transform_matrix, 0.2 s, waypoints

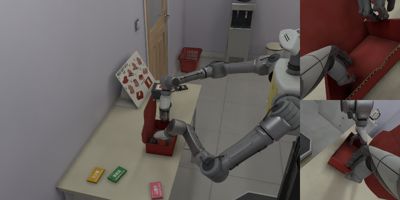R 688 -127 943, 1 -10 -100, -4 99 -10, 19, tips 16 33 134, 24 66 135, 6 69 135, -11 69 131. L 680 62 868, 0 -3 -100, -98 20 0, 37, tips 15 -27 133, 24 -78 135, 7 -83 134, -11 -82 132. Base. Camera 328 1319 2064, 26 -79 -55, -96 -28 -5
right matrix: -0.999 -0.040 0.010 0.688 -0.041 0.994 -0.099 -0.127 -0.006 -0.100 -0.995 0.943; gripper: 0.019; thumb: 0.016 0.033 0.134; index: 0.024 0.066 0.135; middle: 0.006 0.069 0.135; ring: -0.011 0.069 0.131
left matrix: -0.205 -0.979 -0.004 0.680 -0.978 0.205 -0.031 0.062 0.031 -0.003 -1.000 0.868; gripper: 0.037; thumb: 0.015 -0.027 0.133; index: 0.024 -0.078 0.135; middle: 0.007 -0.083 0.134; ring: -0.011 -0.082 0.132
base: 0.000 0.000 0.000

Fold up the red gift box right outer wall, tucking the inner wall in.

right matrix: -0.999 -0.040 0.008 0.689 -0.041 0.994 -0.104 -0.128 -0.004 -0.104 -0.995 0.930; gripper: 0.020; index: 0.024 0.068 0.136; middle: 0.006 0.068 0.135
left matrix: -0.201 -0.979 -0.017 0.677 -0.979 0.202 -0.030 0.064 0.033 0.010 -0.999 0.858; gripper: 0.038; thumb: 0.014 -0.025 0.133; index: 0.024 -0.079 0.135; middle: 0.006 -0.081 0.134; ring: -0.011 -0.083 0.132
